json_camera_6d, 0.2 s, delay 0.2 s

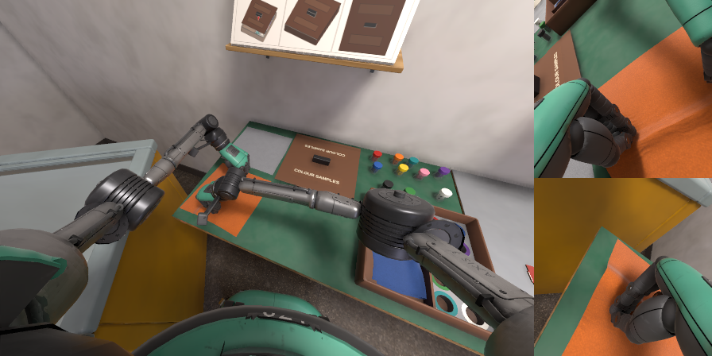R -182 109 609, 1 62 78, -89 -35 29, 0, tips 15 40 123, 21 47 124, 7 45 125, -12 47 122, -28 49 109. L -109 -4 697, 2 64 77, -90 -33 29, 0, tips 14 -43 122, 21 -47 125, 3 -44 124, -12 -47 121, -28 -49 109. Base. Head 8 46. Camera 560, -1 -62 -78
{"right": {"position": [-0.182, 0.109, 0.609], "rotation": [-0.459, 0.697, -0.550, -0.888, -0.353, 0.295], "gripper": 0.000, "thumb": [0.015, 0.040, 0.123], "index": [0.021, 0.047, 0.124], "middle": [0.007, 0.045, 0.125], "ring": [-0.012, 0.047, 0.122], "little": [-0.028, 0.049, 0.109]}, "left": {"position": [-0.109, -0.004, 0.697], "rotation": [-0.441, 0.696, -0.566, -0.897, -0.331, 0.293], "gripper": 0.000, "thumb": [0.014, -0.043, 0.122], "index": [0.021, -0.047, 0.125], "middle": [0.003, -0.044, 0.124], "ring": [-0.012, -0.047, 0.121], "little": [-0.028, -0.049, 0.109]}, "base": [0.000, 0.000, 0.000], "head": [0.140, 0.803]}

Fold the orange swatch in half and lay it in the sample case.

{"right": {"position": [-0.182, 0.106, 0.606], "rotation": [-0.459, 0.697, -0.550, -0.888, -0.352, 0.295], "gripper": 0.000, "thumb": [0.015, 0.036, 0.123], "index": [0.021, 0.058, 0.125], "middle": [0.005, 0.057, 0.125], "ring": [-0.012, 0.058, 0.122], "little": [-0.028, 0.059, 0.109]}, "left": {"position": [-0.109, -0.007, 0.693], "rotation": [-0.440, 0.696, -0.567, -0.898, -0.330, 0.292], "gripper": 0.000, "thumb": [0.015, -0.037, 0.124], "index": [0.021, -0.058, 0.126], "middle": [0.003, -0.057, 0.125], "ring": [-0.012, -0.058, 0.122], "little": [-0.028, -0.059, 0.109]}, "base": [0.000, 0.000, 0.000], "head": [0.141, 0.803]}
